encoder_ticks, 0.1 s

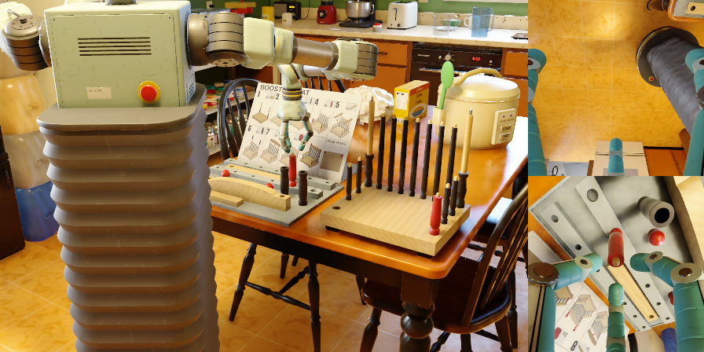R joints 62 65 -79 106 -134 95 108, 431 -376 157, 0 0 -100, 9 100 0, 34, tips 0 -25 146, 22 13 146, -21 12 147. L joints 114 43 -97 91 -114 123 -83, 511 254 464, 0 0 -100, 0 -100 0, 142, tips 0 82 147, 71 -41 147, -71 -41 147. Torso joints 470. Base. Camera -1241 -328 712, 93 2 -36, 2 -100 -2
2755,2785,1147,3257,519,3128,3280,34,0,-25,146,22,13,146,-21,12,147,3349,2532,941,3086,747,3442,1099,142,0,82,147,71,-41,147,-71,-41,147,470,0,0,2048

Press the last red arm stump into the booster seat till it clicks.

2722,2772,1146,3236,511,3093,3291,34,0,-25,146,22,13,146,-22,12,147,3349,2532,941,3087,747,3442,1099,142,0,82,147,71,-41,147,-71,-41,147,470,0,0,2048
